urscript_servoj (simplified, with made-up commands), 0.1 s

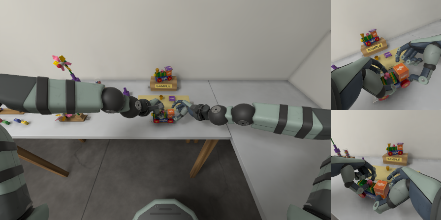R joints 120 49 54 122 10 13 -5, 500 -33 64, -2 82 -57, 100 3 1, 33, tips 13 8 94, 13 71 93, 6 36 63, -8 34 55. L joints 136 26 50 119 29 13 14, 502 8 58, 1 -54 -84, -100 -3 0, 9, tips 16 -23 90, 16 -52 92, 5 -38 53, -8 -37 47. Torso joints 539. Base. Head 0 47. Camera 134 -1 473, 68 0 -73, 0 -100 0
right: servoj([2.0996, 0.8540, 0.9387, 2.1342, 0.1723, 0.2294, -0.0875])
right: rq_move(152)
right: set_thumb([0.013, 0.008, 0.094])
right: set_index([0.013, 0.071, 0.093])
right: set_middle([0.006, 0.036, 0.063])
right: set_ring([-0.008, 0.034, 0.055])
left: servoj([2.3702, 0.4455, 0.8665, 2.0792, 0.5006, 0.2208, 0.2398])
left: rq_move(226)
left: set_thumb([0.016, -0.023, 0.090])
left: set_index([0.016, -0.052, 0.092])
left: set_middle([0.005, -0.038, 0.053])
left: set_ring([-0.008, -0.037, 0.047])
set_torso([0.539])
set_base([0.000, 0.000, 0.0000])
set_head([-0.0031, 0.8167])

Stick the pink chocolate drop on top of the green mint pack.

right: rq_move(150)
right: set_thumb([0.013, 0.008, 0.093])
right: set_index([0.013, 0.070, 0.092])
right: set_middle([0.005, 0.036, 0.063])
right: set_ring([-0.008, 0.034, 0.056])
left: servoj([2.3693, 0.4452, 0.8663, 2.0796, 0.5002, 0.2222, 0.2396])
left: rq_move(184)
left: set_thumb([0.013, -0.014, 0.091])
left: set_index([0.014, -0.060, 0.091])
left: set_middle([0.005, -0.037, 0.059])
left: set_ring([-0.008, -0.034, 0.052])
